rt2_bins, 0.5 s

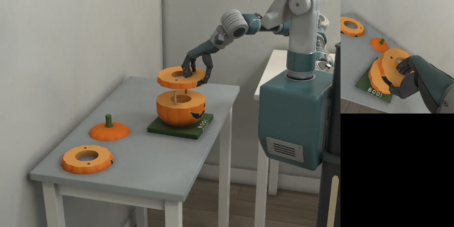R 464 -131 183, 6 4 -100, 96 26 7, 41, tips 16 18 124, 20 76 125, 4 72 125, -12 77 121, -27 71 109. Base. Camera -503 1350 841, 54 -74 -41, -81 -58 -2

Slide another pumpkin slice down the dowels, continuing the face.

0 126 134 123 128 128 128 184 128 128 128 128 128 128 128 128 128 128 128 128 128 128 128 128 128 128
